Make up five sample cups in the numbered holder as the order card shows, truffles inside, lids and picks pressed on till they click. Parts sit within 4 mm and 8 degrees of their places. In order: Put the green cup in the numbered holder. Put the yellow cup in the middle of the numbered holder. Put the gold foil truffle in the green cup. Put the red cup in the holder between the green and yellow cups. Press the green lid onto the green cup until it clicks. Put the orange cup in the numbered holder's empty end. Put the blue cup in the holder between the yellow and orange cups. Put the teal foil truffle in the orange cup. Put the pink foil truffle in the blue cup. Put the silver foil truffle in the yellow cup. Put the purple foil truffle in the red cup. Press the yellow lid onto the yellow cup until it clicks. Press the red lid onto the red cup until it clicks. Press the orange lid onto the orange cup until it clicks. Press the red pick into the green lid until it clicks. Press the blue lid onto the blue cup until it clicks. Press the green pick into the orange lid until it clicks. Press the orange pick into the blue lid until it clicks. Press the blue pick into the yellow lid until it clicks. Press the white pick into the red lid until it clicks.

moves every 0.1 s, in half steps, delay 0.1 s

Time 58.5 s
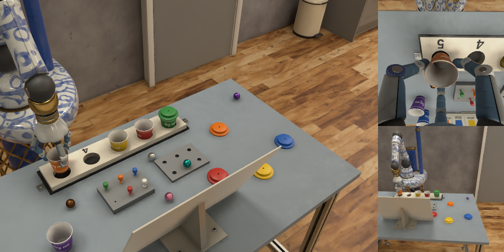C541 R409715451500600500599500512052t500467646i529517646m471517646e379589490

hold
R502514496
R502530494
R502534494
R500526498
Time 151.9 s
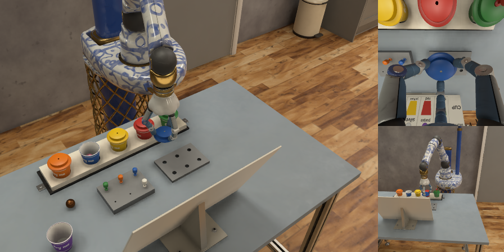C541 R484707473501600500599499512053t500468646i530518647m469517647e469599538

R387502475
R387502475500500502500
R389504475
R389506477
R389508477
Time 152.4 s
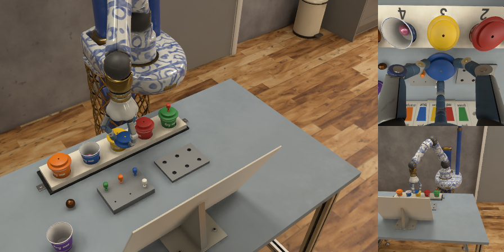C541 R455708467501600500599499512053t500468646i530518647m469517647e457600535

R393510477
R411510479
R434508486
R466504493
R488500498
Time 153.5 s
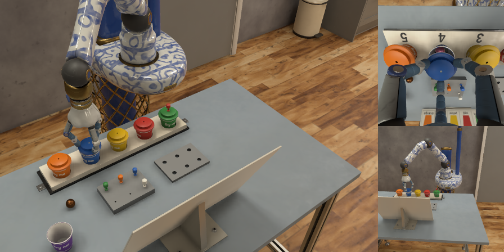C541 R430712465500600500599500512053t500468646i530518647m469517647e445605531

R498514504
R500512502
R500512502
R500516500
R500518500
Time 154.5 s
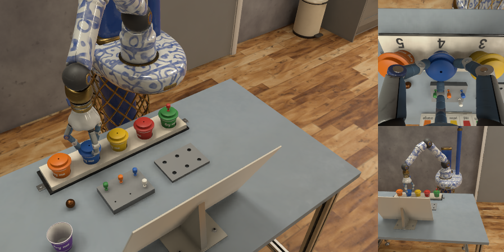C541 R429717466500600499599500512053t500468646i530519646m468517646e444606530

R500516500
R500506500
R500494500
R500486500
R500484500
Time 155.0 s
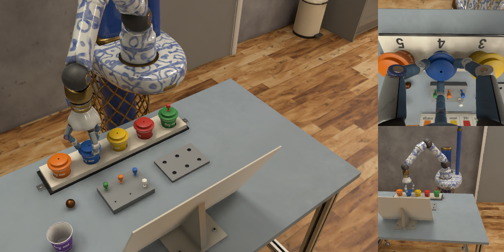C541 R429716466500600500599500512053t500468646i530518647m468517647e444606530

R500488500
hold
hold
hold
hold
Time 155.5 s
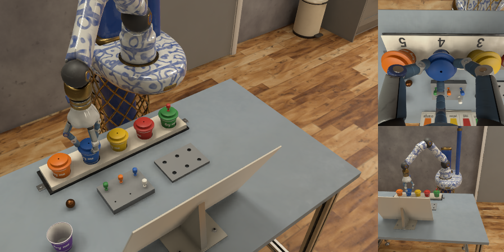C541 R429714466500600500599500512053t500468646i530518647m468517647e445605531

R500508500
R502514500t500505498i492494497m510496497
R502512500t500499500i498498499m503499499
R500506500t500494501i503501500m499502500
Rt500493501i503501500m498502500
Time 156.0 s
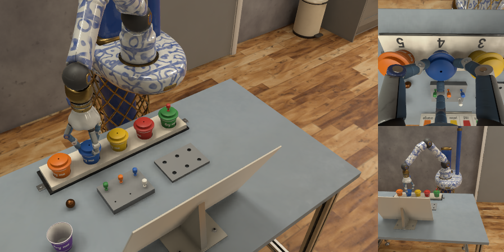C541 R429716466500600500599500512053t500467646i530518647m469517646e445606530

R500498500i504502500m497503500
Rt500498500i502501500m498501500
hold
hold
R500480498
R504464490500498500500
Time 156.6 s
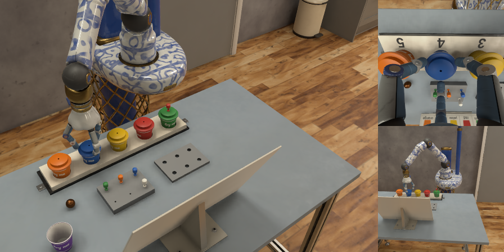C541 R429716466500600500599500512062t500461647i533519647m466519646e445606530

R521466463500490500500
R536482433500484500500
R544500417500480500500
R548514417500480500500
R546528419500480500500
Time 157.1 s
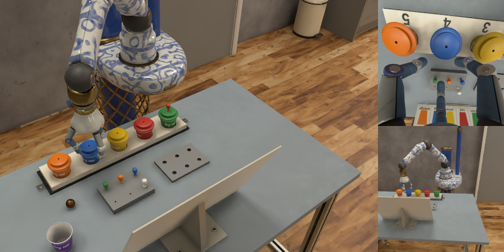C541 R436710454500600500598500522062t500461647i533519647m466519646e447610525

R542534425498482500500
R534532439498486500500
R523524457498490500500
R513514476498494500500
hold
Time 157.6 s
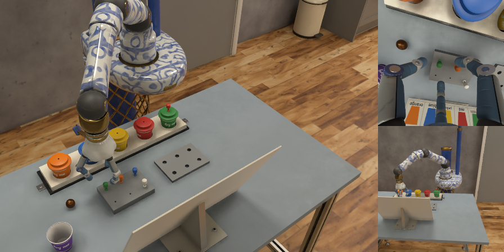C541 R445717437500600501593500536062t500461647i533519647m466519646e450627512

hold
hold
R500510500t500503500i498499500m502499500
R500522500t500509500i493496500m507496500
R498526500t500513500i490494500m510494500
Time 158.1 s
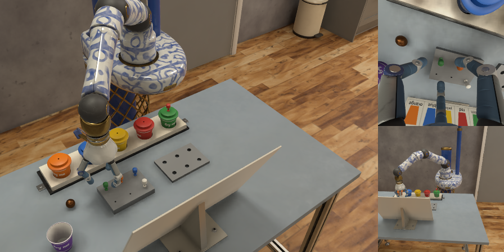C541 R446718436500600500593500537061t500462647i533519647m467519646e450628512

R498524500t500513500i490494500m510494500
R500520500t500513500i490494500m510494500
R500516500t500513500i490494500m510494500
R500514500t500511500i489494500m511494500
R500512500t500506500i490494500m510495500
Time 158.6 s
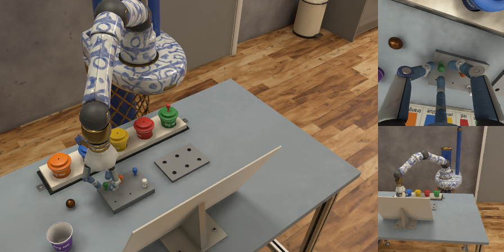C541 R446724435500600500593500537027t500481647i520511647m480511647e450631510

R500508500t500504500i495497500m505497500
R500506500t500504498i496497498m504498498
Rt500512494i488493492m511494493
Rt500515492i483491489m516491490
Rt500512494i485492491m514492492
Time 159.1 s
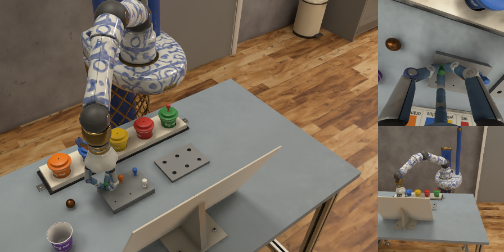C541 R445726435500600500593500537010t500488647i512507647m488507646e450632510

Rt500513493i485491491m514492491
Rm515492491
hold
R500500500i484491490m515491491
R500492500
R500482500t500511495i486492492m513493493
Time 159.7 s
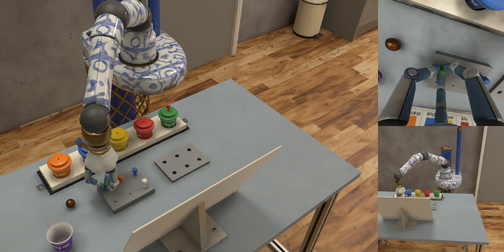C541 R445726435500600500593500537009t500489646i512507646m489507646e450632510

R498466502t500509495i489493493m510494494
R494452504
R476438509500504500500i489494494
R456430517500510500500i489493494m511494494e489460526
R439432524500512500500t500510495i487492493m512493493
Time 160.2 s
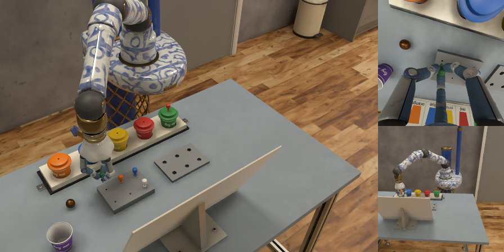C541 R442715437500600500594500535010t500489646i512507646m488507646e449627513

R429440528500514500500t500512493i485491490m515492491
R419454532502516500500t500511495i486492492m513493493
R415470534502518500500
R415492536502518500500
R417506536500516500500t500511494m513493492
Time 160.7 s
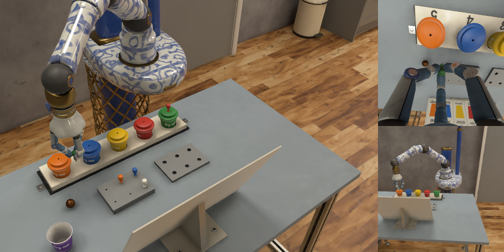C541 R422702445500600500598500521009t500489646i512507646m488507646e442617520

R429512528500514500500
R449510521500510500500t500510495i488492493m512493493
R476508511t500509495
R492502504
Ri488493493m511494494
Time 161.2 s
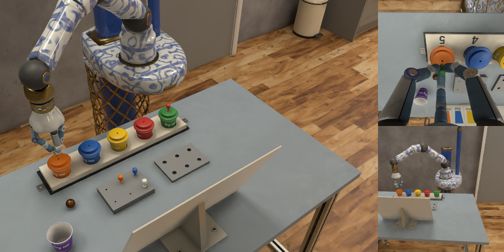C541 R409705451500600500599500512009t500489646i512507646m488507646e435616523

hold
R502502500t500510495i487493493m512493494
R502508502
R504514502
R504514502
R502514502
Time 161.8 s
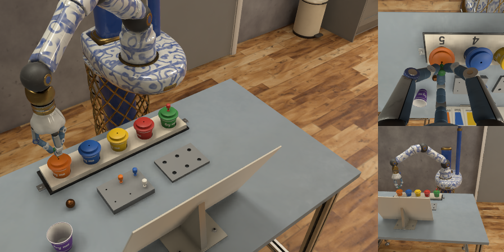C541 R409707451500600500599500512010t500489646i512507646m488507646e435617523

R500514502
R500516500
R500514498t500509495i488493493m512494493
R500514500
R500514500
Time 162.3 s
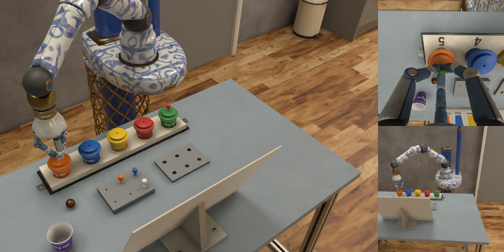C541 R409710451500600500599500512009t500489646i512507646m488507646e435618522

R500516500t500511494i486491491m514493492
R500516500t500515492i482489488m518490489
R500516500t500519489i477486484m522488485
Rt500520488i476486483m524487483
Ri475485482
R502508500
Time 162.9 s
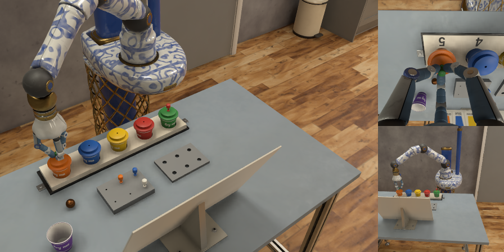C541 R409711451500600499599500512008t500490645i511507645m489507645e435618522

R502500500t500520488m525486483
R500494500
R500490500
R500490502t500518490i477487484m522488485
R500492500t500514493i482490489m517491490
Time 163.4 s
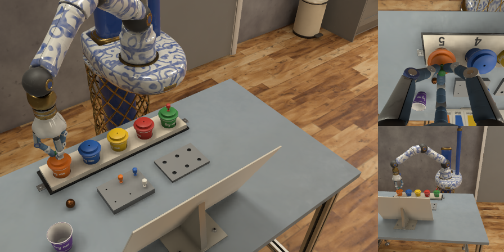C541 R409710451500600500599500512008t500490645i512507645m489507645e435618522

R500496500
Rt500513493i483490490m516491490
Rm516492490
Rt500512493i484491490m515492491
R500500500t500509496i488493494m511494494
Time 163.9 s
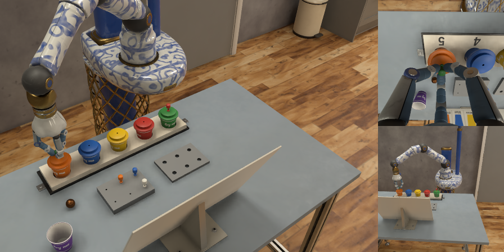C541 R409709451500600500599500512009t500490646i512507646m489507646e435617522

R500504500t500503498i496498498m504498498
R500508498t500499500i501500500m499500500
R500508498t500499500i501500500m499500500
Rt500498500i501501500m499501500
Rt500498500i502501500m498501500
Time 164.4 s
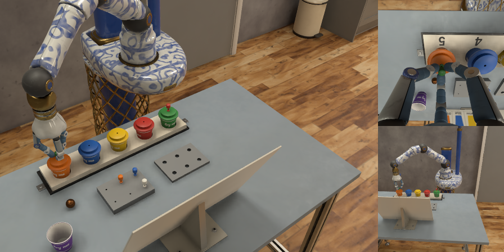C541 R409711451500600500599500512013t500487646i514508646m487508646e435618522

Rt500493500i505503500m495503500
Rt500492500i506504500m494503500
Ri504502500m496502500
hold
R500496500t500497500i502501500m498501500
R502476500t500492500i506504500m493504500
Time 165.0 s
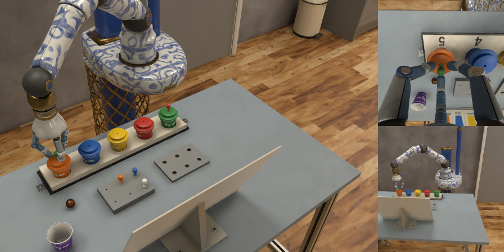C541 R409711451500600500599500512027t500479646i519511646m482511646e435618522

R510456498t500491500i507504500m492504500
R542452493500494500500
R578464488500488500500
R601484483500484500500
R605504483502482500500
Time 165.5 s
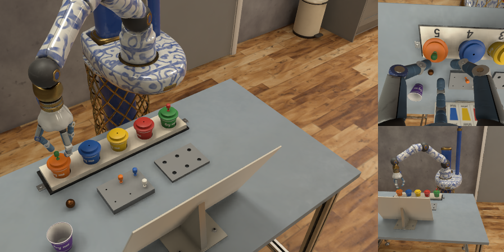C541 R418702449500600499599500517044t500470646i526515646m474515646e439614524

R603526483502484500500
R598544485500484500500
R592556485500484500500
R586556486500486498500
R572548488498490498500
